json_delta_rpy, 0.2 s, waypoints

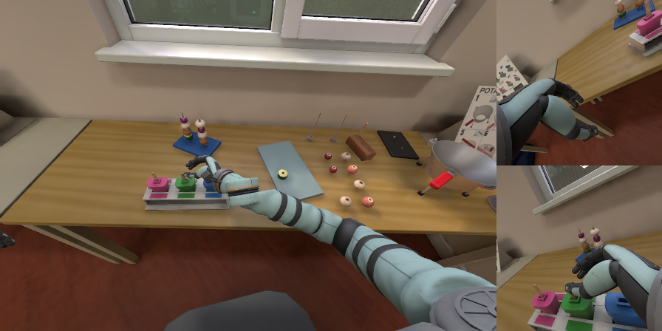R 514 73 139, 24 89 -39, 96 -26 0, 18, tips 13 24 105, 17 55 105, 4 55 105. L 354 450 133, 3 -14 -99, -99 -11 -1, 45, tips 13 -10 104, 18 -68 105, 4 -68 105. Base. Head -12 40. Camera 165 -15 551, 62 -16 -76, -20 -98 4

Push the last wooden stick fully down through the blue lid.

{"right": {"position": {"x": 3.9, "y": -37.5, "z": 9.5}, "rotation": {"roll": 0.4, "pitch": 0.0, "yaw": -3.5}, "thumb": {"thumb_x": 0.2, "thumb_y": -0.2, "thumb_z": 0.0}, "index": {"index_x": 0.0, "index_y": -0.1, "index_z": 0.0}, "middle": {"middle_x": 0.0, "middle_y": 0.1, "middle_z": 0.0}}, "left": {"position": {"x": 0.0, "y": -0.1, "z": 0.0}, "thumb": {"thumb_x": 0.0, "thumb_y": 0.3, "thumb_z": 0.0}, "index": {"index_x": 0.0, "index_y": -0.1, "index_z": 0.0}, "middle": {"middle_x": 0.0, "middle_y": 0.8, "middle_z": -0.1}}, "base": {"forward": -0.1, "left": 0.1, "turn_left": 0.0}}
